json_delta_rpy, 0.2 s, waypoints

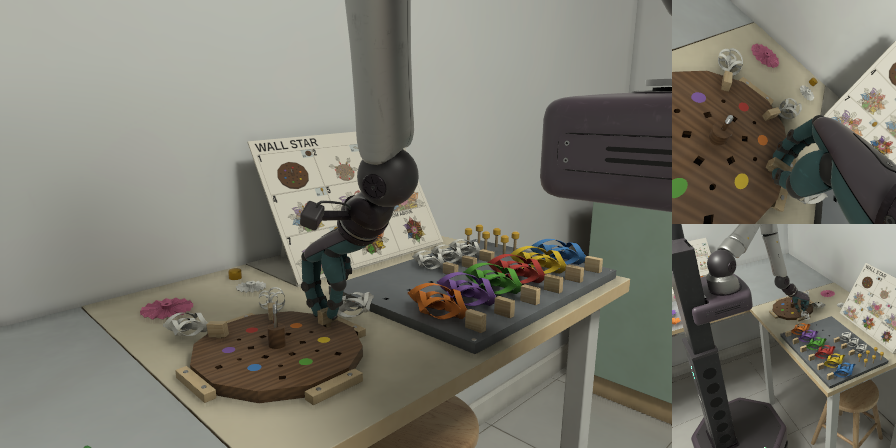R 491 115 28, 0 0 -100, 100 0 0, 7, tips 14 36 124, 24 58 125, 6 58 125, -10 42 56, -22 42 51. Base. Camera -92 581 339, 74 -62 -24, -65 -76 -3

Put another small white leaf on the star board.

{"arm": {"position": {"x": 0.1, "y": -0.1, "z": -5.3}, "rotation": {"roll": 0.0, "pitch": -0.1, "yaw": 0.0}, "grip": 0.00, "thumb": {"thumb_x": 2.4, "thumb_y": 14.9, "thumb_z": -4.8}, "index": {"index_x": -0.8, "index_y": -7.0, "index_z": -2.2}, "middle": {"middle_x": 0.0, "middle_y": -6.5, "middle_z": -3.0}, "ring": {"ring_x": 0.4, "ring_y": -1.1, "ring_z": 1.0}, "little": {"little_x": 1.1, "little_y": -1.8, "little_z": 1.4}}, "base": {"forward": -0.2, "left": -0.5, "turn_left": 0.0}}
